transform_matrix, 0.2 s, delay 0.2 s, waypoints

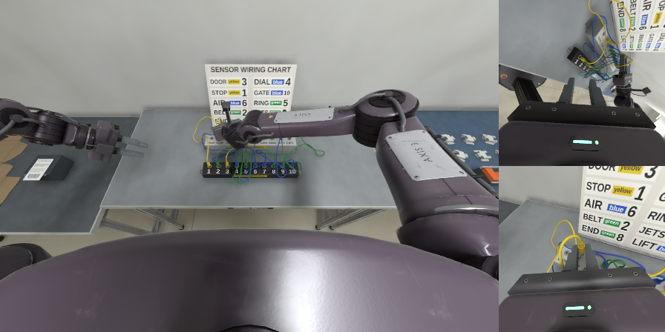R 616 113 182, 74 34 -58, 42 -91 1, 12. L 447 366 247, 22 -65 -72, 55 -53 65, 28. Base. Head 0 60. Camera 123 3 708, 49 0 -87, 0 -100 0
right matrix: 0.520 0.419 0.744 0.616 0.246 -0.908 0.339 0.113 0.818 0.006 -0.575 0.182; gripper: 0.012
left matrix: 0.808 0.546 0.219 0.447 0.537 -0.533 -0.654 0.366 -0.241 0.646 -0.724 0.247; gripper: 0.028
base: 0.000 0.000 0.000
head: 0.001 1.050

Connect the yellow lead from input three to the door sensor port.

right matrix: 0.519 0.422 0.743 0.632 0.250 -0.907 0.340 0.178 0.817 0.009 -0.576 0.129; gripper: 0.000
left matrix: 0.813 0.539 0.220 0.447 0.534 -0.537 -0.653 0.366 -0.234 0.648 -0.725 0.247
head: -0.001 1.050
